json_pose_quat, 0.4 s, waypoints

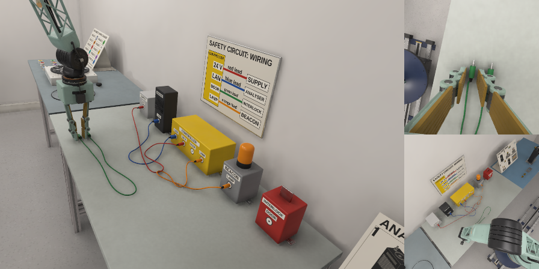R 639 17 25, 1 4 -100, 92 -38 0, 26. Base. Camera -106 -872 626, 82 34 -46, 43 -90 11
{"arm": {"position": [0.639, 0.017, 0.025], "rotation": [0.012, -0.832, -0.555, -0.014], "gripper": 0.026}, "base": [0.000, 0.000, 0.000]}

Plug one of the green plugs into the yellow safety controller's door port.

{"arm": {"rotation": [0.011, -0.832, -0.554, -0.015], "gripper": 0.000}}
